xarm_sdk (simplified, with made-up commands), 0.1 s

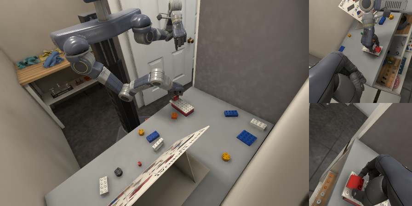R 421 112 55, 1 1 -100, 15 99 1, 13, tips 16 28 124, 16 68 125, 6 45 63, -10 43 56, -22 42 51. L 282 301 261, 1 0 -100, -77 64 0, 0, tips 21 -44 80, 17 -48 125, 6 -43 75, -10 -41 66, -23 -38 59. Base. Camera 876 -396 651, -59 44 -67, 69 72 -13
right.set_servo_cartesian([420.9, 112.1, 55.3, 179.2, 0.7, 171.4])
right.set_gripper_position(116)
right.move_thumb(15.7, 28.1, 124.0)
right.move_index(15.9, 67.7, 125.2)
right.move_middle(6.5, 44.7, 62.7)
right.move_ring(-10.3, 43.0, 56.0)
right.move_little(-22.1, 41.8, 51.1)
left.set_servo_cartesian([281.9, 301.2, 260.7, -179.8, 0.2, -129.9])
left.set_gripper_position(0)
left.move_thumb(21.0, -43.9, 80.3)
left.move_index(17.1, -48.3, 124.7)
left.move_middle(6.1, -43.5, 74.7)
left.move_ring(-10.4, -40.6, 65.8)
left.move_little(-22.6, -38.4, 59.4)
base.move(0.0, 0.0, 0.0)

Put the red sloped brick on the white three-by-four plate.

right.set_servo_cartesian([420.1, 111.1, 44.9, 179.4, 0.6, 171.4])
right.set_gripper_position(0)
right.move_thumb(20.4, 66.1, 106.9)
right.move_index(21.7, 29.6, 107.1)
right.move_middle(6.5, 44.8, 62.8)
right.move_ring(-10.6, 42.3, 56.4)
right.move_little(-21.7, 41.9, 51.2)
left.set_servo_cartesian([282.1, 301.4, 260.4, -179.8, 0.2, -129.9])
left.move_thumb(21.8, -44.7, 80.7)
left.move_index(16.9, -48.3, 125.0)
left.move_middle(6.0, -43.2, 74.8)
left.move_ring(-10.4, -40.4, 66.1)
left.move_little(-22.5, -38.4, 59.3)
base.move(0.0, -0.1, 0.0)
